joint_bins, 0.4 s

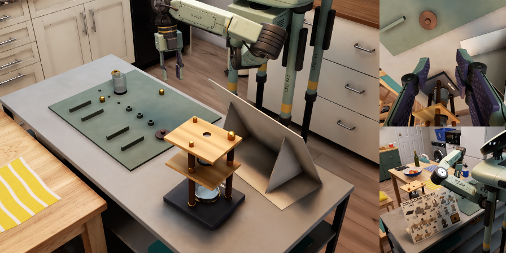R joints -51 121 61 118 58 107 45, 566 -79 1063, 10 19 -98, -85 52 1, 38. Torso joints 613. Base. Camera 1573 860 1828, -62 -53 -58, -65 76 -1

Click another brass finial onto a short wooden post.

184 127 135 134 122 127 69 80 128 128 128 128
